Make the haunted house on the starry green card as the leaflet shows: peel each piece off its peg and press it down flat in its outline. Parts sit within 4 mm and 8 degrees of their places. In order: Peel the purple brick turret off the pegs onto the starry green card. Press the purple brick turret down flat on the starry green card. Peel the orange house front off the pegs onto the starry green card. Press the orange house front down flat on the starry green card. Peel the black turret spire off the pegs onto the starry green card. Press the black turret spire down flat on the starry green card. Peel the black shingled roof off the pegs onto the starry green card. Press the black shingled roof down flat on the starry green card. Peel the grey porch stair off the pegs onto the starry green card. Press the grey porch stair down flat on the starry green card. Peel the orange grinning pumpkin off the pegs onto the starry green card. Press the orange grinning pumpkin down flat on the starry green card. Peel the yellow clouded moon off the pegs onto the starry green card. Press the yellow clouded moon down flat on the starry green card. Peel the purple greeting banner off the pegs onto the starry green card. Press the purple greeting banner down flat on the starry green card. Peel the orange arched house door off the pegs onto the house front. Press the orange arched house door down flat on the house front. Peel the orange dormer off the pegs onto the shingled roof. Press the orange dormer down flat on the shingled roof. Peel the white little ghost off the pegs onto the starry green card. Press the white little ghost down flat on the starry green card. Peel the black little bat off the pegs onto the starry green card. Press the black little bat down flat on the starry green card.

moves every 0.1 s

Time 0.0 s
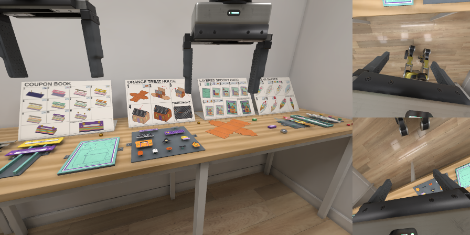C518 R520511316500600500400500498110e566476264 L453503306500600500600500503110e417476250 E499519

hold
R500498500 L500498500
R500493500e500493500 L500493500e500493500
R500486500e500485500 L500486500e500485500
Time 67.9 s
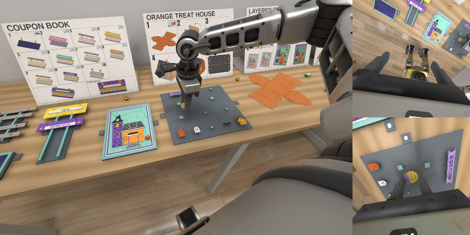C548 R505593346500600500475500597035e574518327 L423492281500600500589500547110e415465215 E473548

R447501496e451499514
R447502495e451499510
R446503495
R447504496
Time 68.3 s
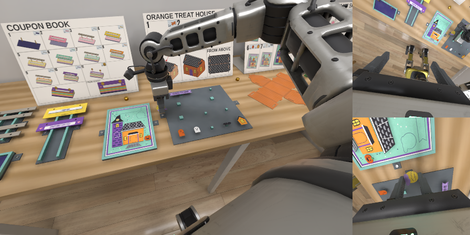C548 R482594344501600500475500597035e552518331 L423492281500600500589500547110e415465215 E473548

R452504496
R459505496
R470505497
R480504499
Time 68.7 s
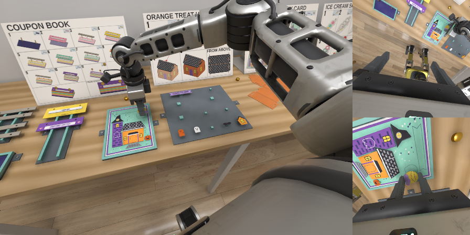C548 R466596343500600500475500597035e535521331 L423492281500600500589500547110e415465215 E473548

R490502500
hold
R500500500
hold
R500501500
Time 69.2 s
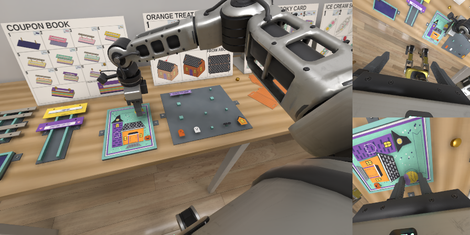C548 R464596342500600500475500597035e532521330 L423492281500600500589500547110e415465215 E473548

R500506501
R500511501
R500511500500501500500
R500509500
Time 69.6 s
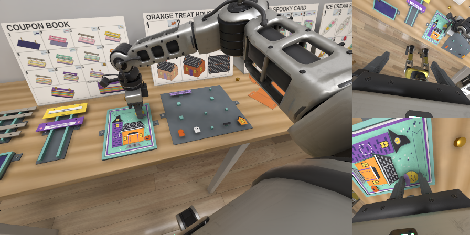C548 R464600343500600500476500597035e532523330 L423492281500600500589500547110e415465215 E473548

R500505500
R500502500500500500510
R500500500500500500506
hold
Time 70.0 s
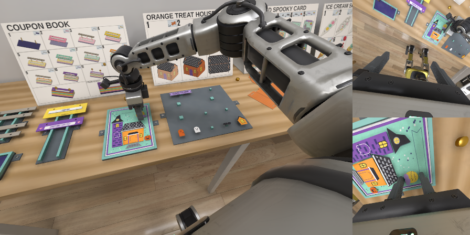C548 R464601343500600500476500597041e531524330 L423492281500600500589500547110e415465215 E473548

hold
hold
R500497500
R500494500
R500494500
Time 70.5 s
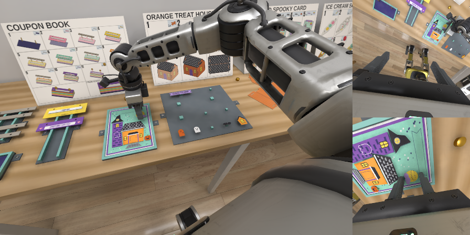C548 R464600343500600500476500597041e532523330 L423492281500600500589500547110e415465215 E473548

R500496500
hold
hold
R500500500500500500460
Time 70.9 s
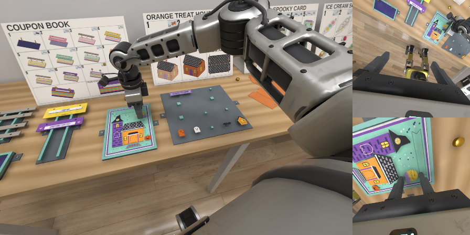C548 R464599343500600500476500597041e532523330 L423492281500600500589500547110e415465215 E473548

hold
hold
hold
R500501500
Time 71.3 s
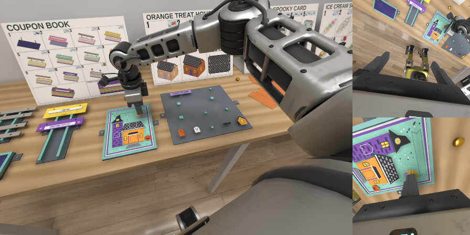C548 R464599343500600500476500597000e532523330 L423492281500600500589500547110e415465215 E473548

R500504500
R501507500
R500506499
R500504500
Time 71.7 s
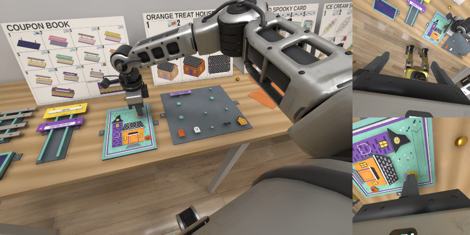C548 R464601343500600500476500597000e532524330 L423492281500600500589500547110e415465215 E473548

hold
R500503500
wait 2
R500499500
R501494501
R506488505
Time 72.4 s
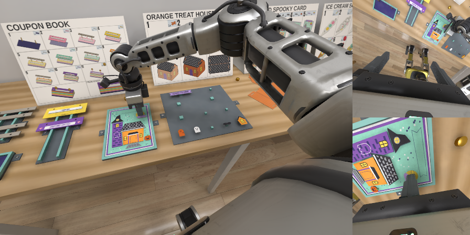C548 R464600343500600500476500597000e532524330 L423492281500600500589500547110e415465214 E473548

R514486511500500500529
R525487520
R533488527500499500500e529491502
R539490531
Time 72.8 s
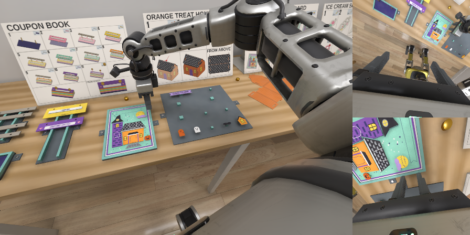C548 R474594351500600500475500597029e541520331 L423492281500600500589500547110e415465215 E473548

R541493533
R542496534
R541499534
R538501531
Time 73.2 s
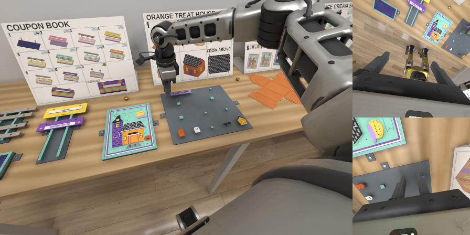C548 R492592365500600500475500597029e553521332 L423492281500600500589500547110e415465215 E473548

R533503527
R524504520
R516505513
R508503506
